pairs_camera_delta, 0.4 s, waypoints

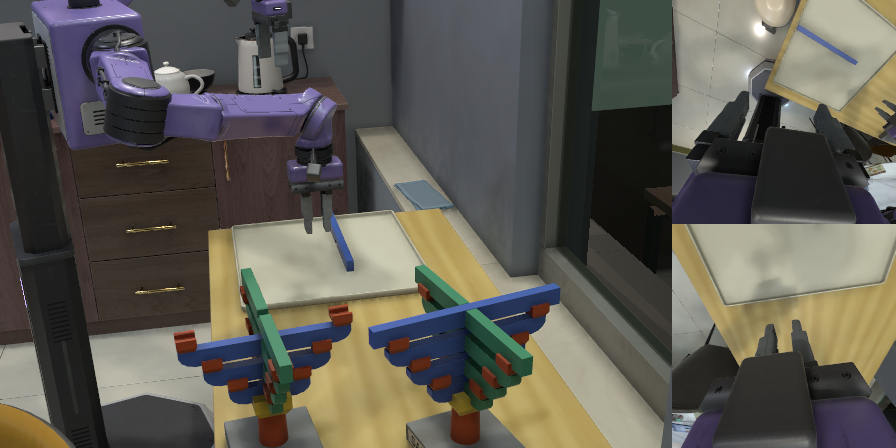R -34 1 1566, 4 92 38, 98 -11 17, 24. L -137 -363 1836, 4 92 39, 41 34 -85, 94. Base. Camera 772, -4 -92 -39

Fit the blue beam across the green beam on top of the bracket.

R: position x=+22 y=-10 z=+163 rotation rx=+0.3 ry=+1.3 rz=+0.5 | L: position x=+0 y=+0 z=+0 rotation rx=+0.0 ry=+0.0 rz=+0.0 | base forward=+0 left=+0 turn_left=+0.0
